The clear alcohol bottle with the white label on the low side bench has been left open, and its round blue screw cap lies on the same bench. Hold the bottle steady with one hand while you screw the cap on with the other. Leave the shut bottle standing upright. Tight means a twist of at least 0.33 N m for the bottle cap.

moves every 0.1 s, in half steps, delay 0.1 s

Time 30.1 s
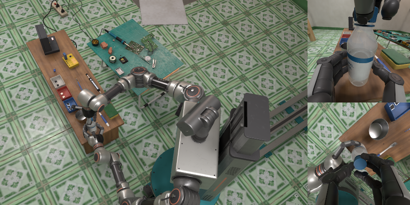C558 R438880456499600500500500600023t500483644i523514645m500524646r477493640e506840506 L436906456462518591592501539048t500536644i523472647m500470646r477471647e506885334

R502506500500494498500t500502499i500499499m500497499 Lt500497500i500502500m500502500r500502500
R502506500498492500500t500499500i500501500m500501500r500501500 Lt500501500i500499500m500499500r500499500
R502506500498492500500t500499500i500501500m500501500r500502500 L500500500t500501500i500499500m500499500r500499500
Rt500498500i500502500m500501500r500503500 Lt500501500i500498500m500498500r500498500
R500502500500498498500t500498500i500503500m500502500r500504501 Lt500502500i500497500m500497500r500498500
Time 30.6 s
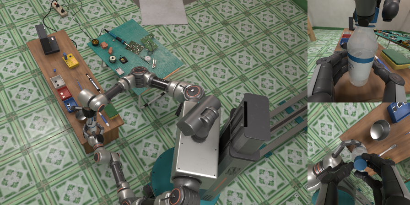C558 R439881456499600500494500600028t500480644i523516645m500526647r477495640e506840506 L437906456461518590592500539052t500539645i523470647m500468646r477468647e506886334

R500500500t500492500i500509501m500507500r500514503 Lt500507500i500490500m500492500r500490500
R500496500500500500500t500485500i500516501m500513500r500525505e498482508 L502502498t500514500i500484500m500486500r500486500
R500484500t500482500i500519501m500516500r500530505e496470512 L504500490t500517500i500481499m500483500r500482499
R502470500t500481501i500519501m500517500r500532504e496470510 L509498478t500518500i500481499m500481500r500482499
R506452498t500481500i500518500m500517499r500526502e494452514 L515496464t500515500i500484500m500484500r500484500
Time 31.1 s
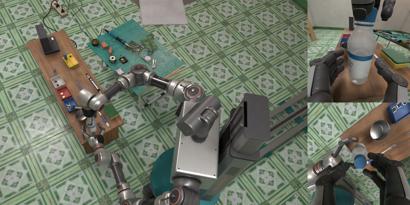C558 R439878456500600500493500600057t500466645i523533646m500540647r477522645e506836507 L437906454461518590592500540082t500552645i523453647m500453647r477452647e507886333

R510436494t500487500i500512500m500511500r500521501e494442516 L521494451t500508500r500490500
R524422489m500504500r500513500e495430518 L528486437t500503500i500495500
R539418483m500499500e501414524 L530476431
R549430479m500497500e507424524 L528470437
R553450478m500496500e508442516 L522468447
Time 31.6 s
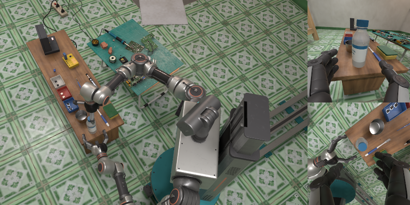C558 R446859452499600500493500600083t500451645i523547647m500552647r477547647e505819512 L444902438461518590592500540104t500561645i523440647m500440647r477440647e510888316

R545470479e506462510 L515472462
R534482485 L511480476
R518494493 L504490488
hold
hold
